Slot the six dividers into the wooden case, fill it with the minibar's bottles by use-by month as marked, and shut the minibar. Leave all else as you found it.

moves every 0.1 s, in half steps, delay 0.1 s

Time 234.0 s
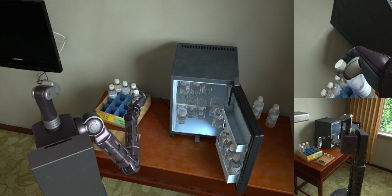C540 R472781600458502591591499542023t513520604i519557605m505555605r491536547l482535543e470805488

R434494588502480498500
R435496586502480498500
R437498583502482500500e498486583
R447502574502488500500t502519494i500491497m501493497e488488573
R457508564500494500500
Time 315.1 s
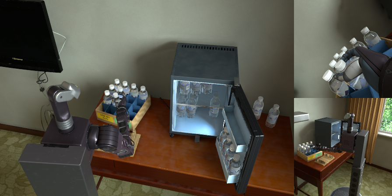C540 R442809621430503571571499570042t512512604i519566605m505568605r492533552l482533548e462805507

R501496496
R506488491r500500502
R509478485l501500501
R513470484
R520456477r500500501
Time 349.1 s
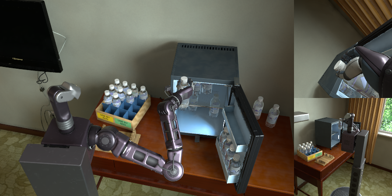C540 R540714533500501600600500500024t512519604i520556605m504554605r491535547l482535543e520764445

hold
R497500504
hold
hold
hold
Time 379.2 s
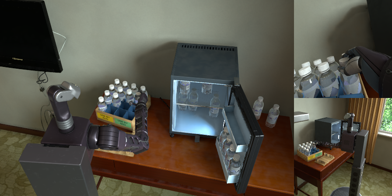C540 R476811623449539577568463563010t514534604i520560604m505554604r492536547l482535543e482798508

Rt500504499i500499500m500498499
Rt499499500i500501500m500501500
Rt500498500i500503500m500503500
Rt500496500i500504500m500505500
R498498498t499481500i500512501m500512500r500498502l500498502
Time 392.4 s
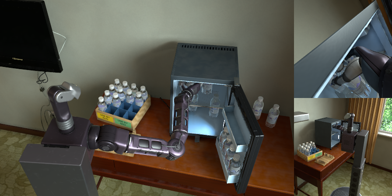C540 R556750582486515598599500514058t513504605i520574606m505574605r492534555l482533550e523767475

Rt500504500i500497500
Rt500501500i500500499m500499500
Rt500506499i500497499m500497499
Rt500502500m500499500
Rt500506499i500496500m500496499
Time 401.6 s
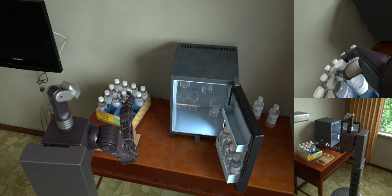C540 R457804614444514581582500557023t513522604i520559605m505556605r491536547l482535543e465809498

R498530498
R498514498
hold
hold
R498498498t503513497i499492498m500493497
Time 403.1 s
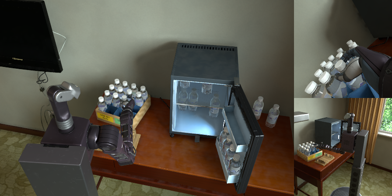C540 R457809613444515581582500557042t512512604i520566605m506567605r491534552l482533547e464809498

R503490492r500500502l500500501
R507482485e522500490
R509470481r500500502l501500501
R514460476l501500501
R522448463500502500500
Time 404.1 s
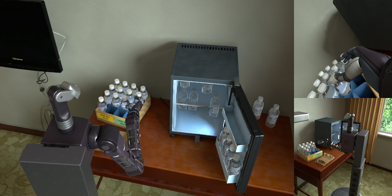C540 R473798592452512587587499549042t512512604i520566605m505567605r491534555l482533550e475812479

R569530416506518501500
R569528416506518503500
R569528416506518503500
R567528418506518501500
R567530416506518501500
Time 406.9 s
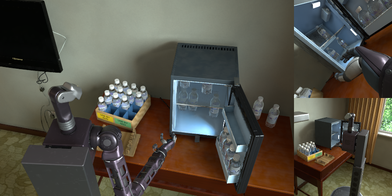C540 R525815541484500599599500516042t512512604i520566605m505567605r491534555l482533550e474809438

B488450530
B487446533
B487445534
B487446533
B488448531
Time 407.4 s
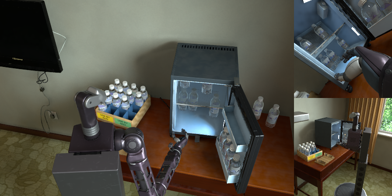C540 R543816545472500596596500528042t512512604i520566605m505567605r491534555l482533550e505809437

B489453528
B490462523
B492471518
B496482511
hold
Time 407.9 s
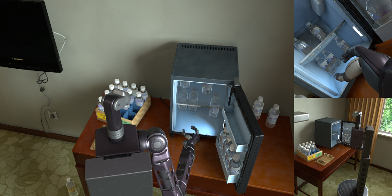C540 R553816549464500593593500536042t512512604i520566605m505567605r491534555l482533550e524809439

hold
hold
hold
hold
hold
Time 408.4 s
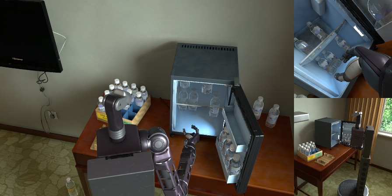C540 R553816550464500593593500536042t512512604i520566605m505567605r491534555l482533550e524809439

hold
hold
R518496491500492500500t500488500i500512500m500512500
R537494486502486500500t500487500i500513500m500513500
R543494507502484500500
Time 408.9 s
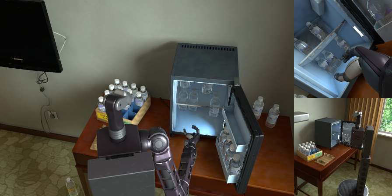C540 R556815549461500592592500539054t512506604i520573606m505573606r491534555l482533550e531806437

R538496537502488500500
R528496562
R519498570
R514498573
R514498573
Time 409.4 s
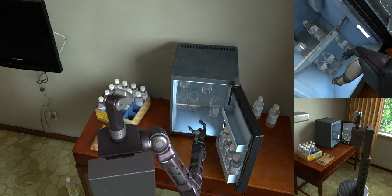C540 R564814562455498589589500545067t512499604i520579605m505579605r491534555l482533550e543805451

R514500571
R512500571
R512500571
R512498571
R514498571
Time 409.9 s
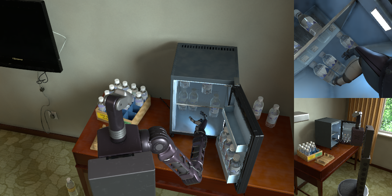C540 R568815579455498589589500545067t512499604i520579605m505579605r491534555l482533550e546804470

R514500571498500500500
R514498573
R513498569
R510498559
R508498546
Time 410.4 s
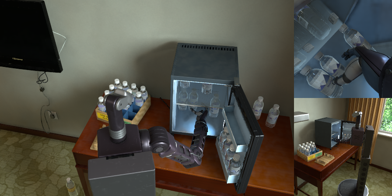C540 R572814599454498589589500546067t512499604i520579605m505579605r491534555l482533550e547798491

R504498527
hold
hold
hold
hold
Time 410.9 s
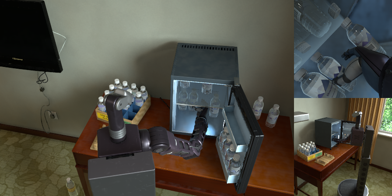C540 R573814603455499589589500545067t512499604i520579605m505579605r491534555l482533550e547796495

hold
R499498496
hold
hold
hold
R490498509
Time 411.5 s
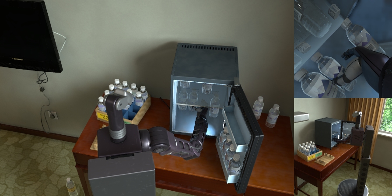C540 R573814602455499589589500545067t512499604i520579605m505579605r491534555l482533550e547796495

R485498518
R482500525
R484498526
R486498524
R488498520
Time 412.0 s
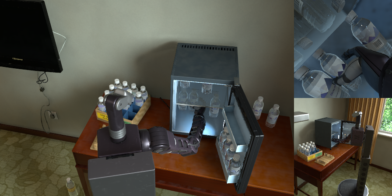C540 R569814608455498589589500545067t512499604i520579605m505579605r491534555l482533550e544795501

R492498513
R495498503
hold
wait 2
Rt500507500i500495500m500495500
hold
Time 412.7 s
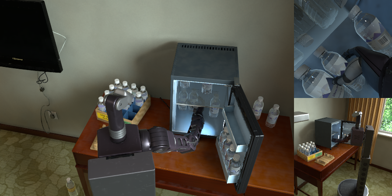C540 R568814610455499589589500545067t512500604i520579605m505579605r491534555l482533550e543794503

Rt500507500i500495500m500495500
Rt500506500i500495500m500495500
Rt500506500i500495500m500495500
Rt500501500i499500500m500499500
Rt501508500i499497500m500497499
Rt501516499i499493500m500493499r500500498l501500498
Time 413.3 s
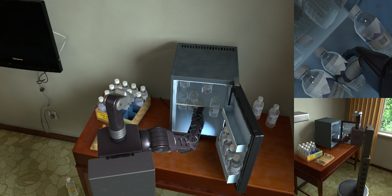C540 R568814610455499589589500545053t512507604i520573605m505573605r491534555l482533550e543794503

Rt501521498i500490500m500490499
R498494488r500500498
R498490473t501521497i500489499m500489498r500500498l501500498
R500490462r500500498
R502490454t503520497i499489499r500500498l500500498
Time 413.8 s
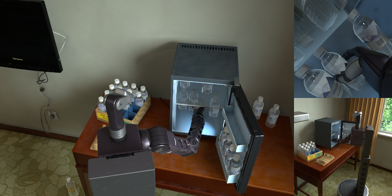C540 R569814605455499589589500545050t510509605i520571605m505572605r492534552l483533546e545797497

R502492452t504521497r500500498l500500498
R500494449
R501496447t505521497m500490499r500500498l500500498
R501496443
R502496440
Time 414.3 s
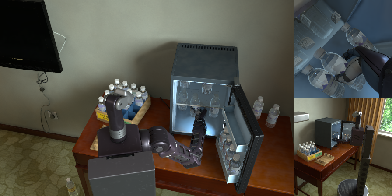C540 R570813591455499589589500545050t512509605i520571605m505571605r492534549l482533544e547801482

R503498436r500501498l500501499
R503498436
R502498438
R502502454
R499506471
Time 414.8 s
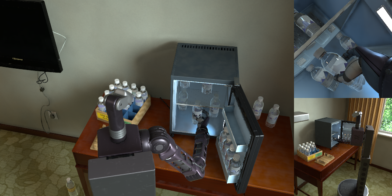C540 R571814576455499589589500545050t512509605i520571605m505571605r492535547l482534543e549802466

R498504489e493506493
Re494504501
R498498500
hold
hold
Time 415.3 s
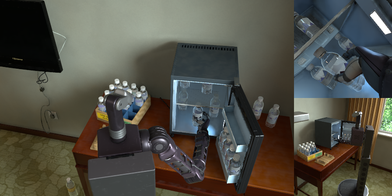C540 R571814576455499589589500545050t512509605i520571605m505571605r492535547l482534543e548803465

R498500500t501511499i500495500m500495499r500501500
Rt501500500i500499500m500499500r500500499
Rt500498500i500502500m500502500r500499500
Rt500496500i500504500m500504500r500499500
Rt500490500i500510500m500510500r500500501l500500501
Ri500508500m500508500r500499503l500499504
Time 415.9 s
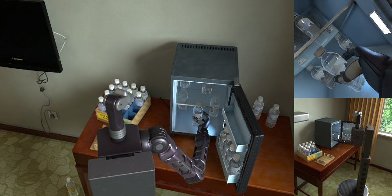C540 R571814576455499589589500545062t512502605i520577606m505577605r492534548l482534543e548803465

Rt500495500i500504500m500504500r500499506
hold
hold
Rr500500502l500500501
R499494496
R501482492l501500501
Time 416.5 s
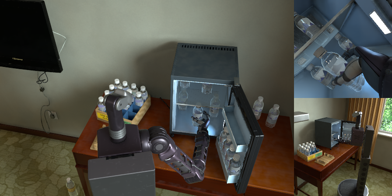C540 R571814576455499589589500545071t512497605i520581605m505581605r492533554l482533547e548803465

R502472490498506500500r500501501l501500503
R497468493496516499500l500500501
R492466497494524497500r500500501l500500501
R490460500494532497500l500500501
R490456500494536497500
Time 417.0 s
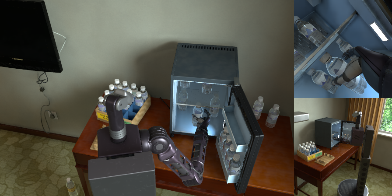C540 R571806574469503595595500531071t512497605i520581605m505581605r492534556l482533550e541807463

R488456498492538499500
R490460498492532499500
R492470501496526499500
R496482501498516498500
hold
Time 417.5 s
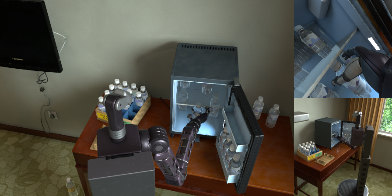C540 R570798574493508599600500507071t512497605i520581605m505581605r492534556l482533550e523814470

R498496500500502500500
hold
hold
R497500506502504498500t501505500i500495500m500494500
R494500513504508499500t501511500i500489500m500488500
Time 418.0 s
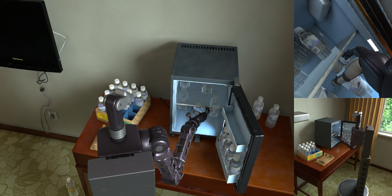C540 R570797574496508600600500504068t512499605i520579606m505579605r492534556l482533550e521814472

R493500517506510501500i500489500m500488500
R494500513506508501500t500510500i500491500m500495500
R495500507t500503500i500496500m500496500
Rt500503500i500498500
Rt500500499i500499500m500498500
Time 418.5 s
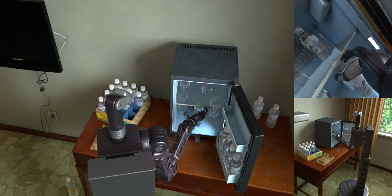C540 R569797577501504600600500499044t513510605i520567606m505567605r492534556l482533550e514814477

Rt500507499i500495499m500496499r500500499l500500499
R498498500t500503500i500498500m500498500
Rt499500500i500501500m500501500r499500500l501500500
Rt499504500i500496500m500496500r500500501l500500501
Rt500504500m500495500
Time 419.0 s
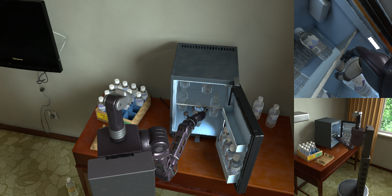C540 R569797577501504600600500499035t512515604i520563605m505563605r492533556l482533550e514814477

Rt500504500i500495500
Rt500504500i500495500m500495500
Rt500504500i500498500m500495500
Rt500501500i500501500m500495500
Rt500499500m500497500
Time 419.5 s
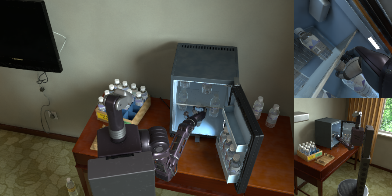C540 R569797577501504600600500499028t513518605i520560605m505557606r492533556l482533550e514814477

Rt501507499i500495499m500497499r500500499l500500499
Rt501516496i499491498m500494497r500500497l501500498
Rt501518495i499491498m500493497
Rr500500497l501500498
Ri499490498m499492497l500500498e520498491
Rt501517496r500500498l500500498e538496482
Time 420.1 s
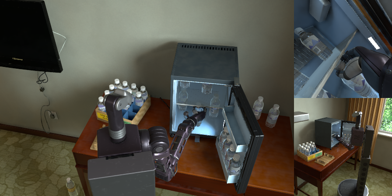C540 R569797577501504600600500499024t513521604i520559605m506556605r492533553l483533548e515814477

Rr500500498l500500498e548494478
Rt502518495m500491497r500500498e555492477
R497498493r500500498l500501498e549492476
R493492479i499489497r500500498e529496470
R490488462t502519494l500501498e511500459
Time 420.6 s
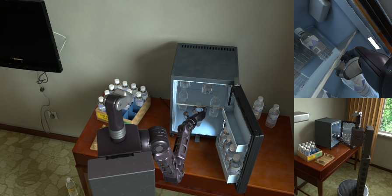C540 R569797576501504600600500499024t513520604i520559605m505556605r492533550l482534545e526813470

R487490445e501502447
R487494435r499501499e494500438
R485494433e491498436
R485496431e487496431
R484498426e482494428
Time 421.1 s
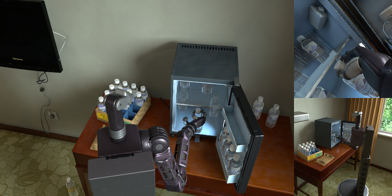C540 R567796561501504600600500499024t511521604i520558605m505556605r491534548l482534543e524813454

R478498425498498500500e485488422
R466498425494494499500t504519495r500501499l500501499e490478413
R447498442494486499500e499474421
R424500479496474499500
R409504511498464500500
